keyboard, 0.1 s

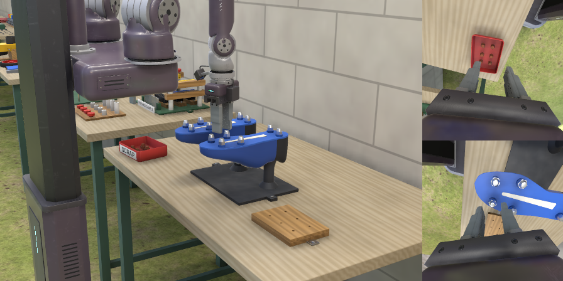R 27 414 1456, 0 100 1, 59 -1 81, 35. L -242 428 1853, 0 100 0, -81 0 -59, 50. Base. Camera 641, 0 30 95, 100 1 0

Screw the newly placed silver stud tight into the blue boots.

R> d4 r20 s8 z15
